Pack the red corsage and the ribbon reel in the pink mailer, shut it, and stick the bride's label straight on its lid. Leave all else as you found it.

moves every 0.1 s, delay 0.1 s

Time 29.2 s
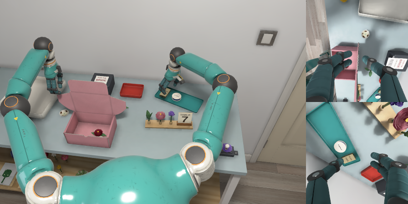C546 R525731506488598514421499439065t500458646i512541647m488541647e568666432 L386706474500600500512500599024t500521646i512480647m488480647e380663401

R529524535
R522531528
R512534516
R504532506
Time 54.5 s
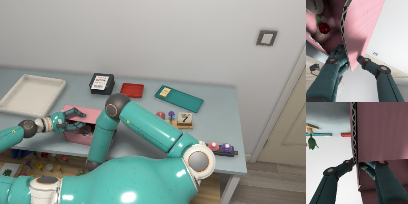C546 R445738447510514598401501510000t500492644i512507647m488507646e469664405 L421716437574536557510411544000t500508644i512495645m488489649e340677343

L499495494487497504500t500501500i500499500m500499500
L500492494484495506500t500502500i500498500m500498500
L500492495483495508500t500499499i500500499m500500499
L500491498484494509500t500499499i500499500m500499500
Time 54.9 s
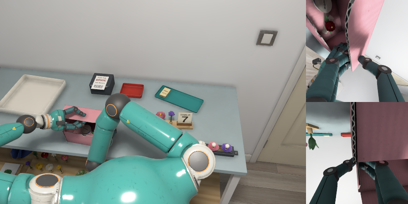C546 R445738447510514598401501510000t500492644i512507647m488507646e469664405 L421714435570548554511419557003t500511645i512494646m488487649e341669344

L500492499484493510500t500501499i500496500m500496500
L500491498485493510500t500512499i500485501m500488499
L500490498485493511500t500505500i500494501m500497499
L501490499485494511500t500513499i500488500m500493498
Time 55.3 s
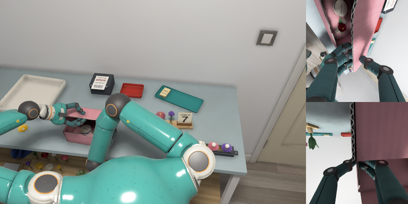C546 R446738447511514598401501511000t500492644i512507647m488507646e469664405 L421711434557568546515436575011t500516645i512490646m488484648e344662348

L502490499485495511500i500494500m500498499
L502491499486496511500t500517499i500486500m500489499
L502491499486496512500t500509501i500488501m500489500
L502491499486496512500t500503501i500490500m500491500
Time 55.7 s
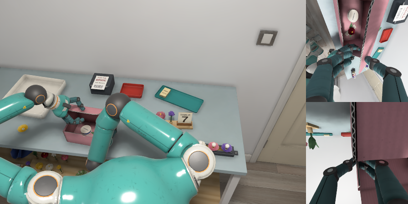C546 R446738447511514598401501511000t500492644i512507647m488507646e469664405 L421707433542584534518456588034t500529644i512479646m488478647e348658359

L502490500488497511500t500500501i500493500m500494500
L502490504492498509500t500501500i500494500m500495500
L504489509496499508500
L507484516496499510500t500502500
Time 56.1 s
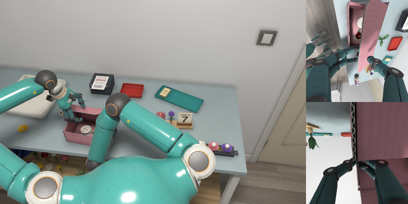C546 R446738447511514598401501511000t500492644i512507647m488507646e469664405 L421703434526594520519475595049t500534645i512468647m488468647e354653370

Ri500486493m500490496 L509478522495498512500
L511479526493498514500
L510486528493498514500
L509501527492499510500
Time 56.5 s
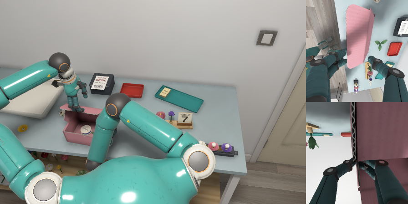C546 R446738447511514598401501511000t500492644i512507647m488507646e469664405 L424695442510599512520486597052t500535645i512466647m488466647e367647383

L506515524492499505500
L503518518494499502500
L502513511497500501500
L501506505
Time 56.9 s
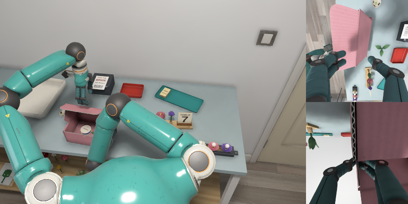C546 R446738447511514598401501511000t500492644i512507647m488507646e469664405 L426698452500600501519499598052t500535645i512466647m488466647e380648395

L500502502
hold
hold
hold
L499507493
